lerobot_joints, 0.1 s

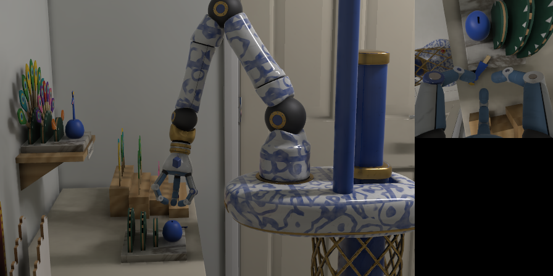R joints 35 26 14 140 51 20 -36, 371 -26 861, 16 33 -93, 82 -57 -6, 31, tips 0 -25 132, 20 12 131, -20 12 131. Torso joints 552. Base. Camera 394 1620 1394, -7 -98 -20, -100 8 -1
{"j1.pos": 34.9, "j2.pos": 26.2, "j3.pos": 14.2, "j4.pos": 140.4, "j5.pos": 51.2, "j6.pos": 19.6, "j7.pos": -36.3, "grip.pos": 22, "thumb_x.pos": 0.0, "thumb_y.pos": -24.6, "thumb_z.pos": 131.6, "index_x.pos": 19.6, "index_y.pos": 11.5, "index_z.pos": 131.1, "middle_x.pos": -20.2, "middle_y.pos": 11.7, "middle_z.pos": 131.0, "t1.pos": 551.6, "forward.pos": 0.0, "left.pos": 0.0, "turn_left.pos": 0.0}

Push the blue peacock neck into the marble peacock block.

{"j1.pos": 34.9, "j2.pos": 26.2, "j3.pos": 14.2, "j4.pos": 140.4, "j5.pos": 51.2, "j6.pos": 19.6, "j7.pos": -36.3, "grip.pos": 26, "thumb_x.pos": 0.0, "thumb_y.pos": -26.5, "thumb_z.pos": 132.3, "index_x.pos": 22.7, "index_y.pos": 13.3, "index_z.pos": 132.2, "middle_x.pos": -23.2, "middle_y.pos": 13.6, "middle_z.pos": 132.2, "t1.pos": 551.6, "forward.pos": 0.0, "left.pos": -0.1, "turn_left.pos": 0.0}
